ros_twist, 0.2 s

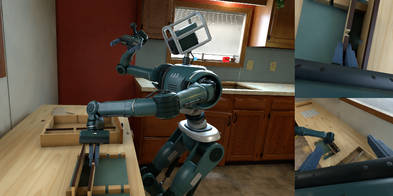R 366 -99 1260, 70 63 -33, 71 -66 24, 110. L 543 298 829, 9 52 -85, 99 -17 0, 7. Base. Camera 612 1033 1250, -33 -92 -22, -94 33 6

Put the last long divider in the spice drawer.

right_twist: {linear: {x: 0.000, y: 0.000, z: 0.000}, angular: {x: 0.00, y: 0.00, z: 0.00}}
right_gripper: {position: 0.110}
left_twist: {linear: {x: -0.002, y: 0.000, z: 0.013}, angular: {x: 0.00, y: 0.00, z: 0.00}}
left_gripper: {position: 0.000}
cmd_vel: {linear: {x: 0.000, y: 0.000}, angular: {z: 0.00}}
